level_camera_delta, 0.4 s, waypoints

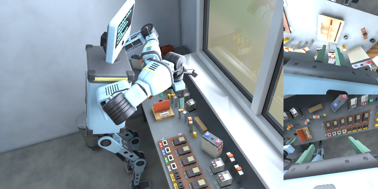R 59 725 783, 0 100 0, 22 0 -97, 110. L -26 942 1078, 18 98 5, -22 -1 98, 30. Base. Camera 1113, -10 65 75, 99 15 0

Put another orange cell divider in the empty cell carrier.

R500500500500500500500 L498518486500501499500 B500500500
